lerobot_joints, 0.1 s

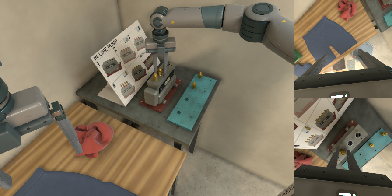R joints 96 9 -103 53 -78 84 -111, 771 -71 170, 0 0 -100, -45 -89 0, 31. L joints -2 122 17 118 125 -87 33, 411 437 394, 0 0 -100, 0 -100 0, 128. Torso joints 743. Base. Camera 150 325 752, 62 -31 -72, -50 -87 -5
{"right_j1.pos": 96.3, "right_j2.pos": 9.1, "right_j3.pos": -103.0, "right_j4.pos": 52.9, "right_j5.pos": -77.9, "right_j6.pos": 83.9, "right_j7.pos": -110.8, "right_grip.pos": 25, "left_j1.pos": -1.7, "left_j2.pos": 122.3, "left_j3.pos": 17.4, "left_j4.pos": 118.4, "left_j5.pos": 125.2, "left_j6.pos": -86.7, "left_j7.pos": 33.0, "left_grip.pos": 100, "t1.pos": 743.3, "forward.pos": 0.0, "left.pos": 0.0, "turn_left.pos": 0.0}

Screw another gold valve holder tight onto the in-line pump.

{"right_j1.pos": 95.6, "right_j2.pos": 9.2, "right_j3.pos": -101.5, "right_j4.pos": 52.6, "right_j5.pos": -79.2, "right_j6.pos": 84.7, "right_j7.pos": -136.9, "right_grip.pos": 25, "left_j1.pos": -1.7, "left_j2.pos": 122.3, "left_j3.pos": 17.4, "left_j4.pos": 118.4, "left_j5.pos": 125.2, "left_j6.pos": -86.7, "left_j7.pos": 33.0, "left_grip.pos": 100, "t1.pos": 743.4, "forward.pos": 0.1, "left.pos": -0.1, "turn_left.pos": 0.0}
